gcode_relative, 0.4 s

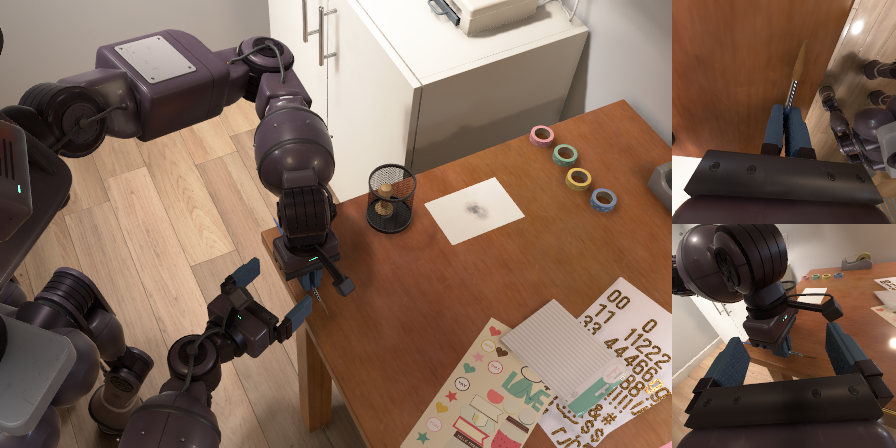R 611 164 122, 34 94 -5, 94 -34 1, 94. L 621 258 23, 2 -1 -100, -70 -71 -1, 8. Camera 893 -409 1135, -19 57 -80, 94 33 1

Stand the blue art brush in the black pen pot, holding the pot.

T1 G91 G1 X-0.1 Y0.9 Z0.2
T2 G91 G1 X24.0 Y17.5 Z75.7 A-8.6 B-7.3 C0.6 S0.0
